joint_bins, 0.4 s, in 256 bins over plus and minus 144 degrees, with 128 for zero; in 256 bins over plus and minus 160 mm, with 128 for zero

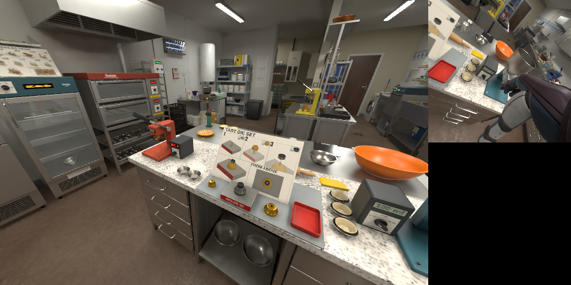R joints 150 36 -125 105 105 -67 60, 486 -122 368, 0 1 -100, 100 0 0, 81, tips 13 -10 103, 18 89 104, 3 90 105, -11 90 102, -24 88 86. Torso joints 684. Base. Head 48 25. Camera 111 62 558, 60 68 -42, 75 -66 0

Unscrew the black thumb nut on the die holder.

128 128 128 128 128 128 128 255 128 128 128 128 128 128 128 128 128 128 128 128 128 128 128 128 134 175 130 128 128
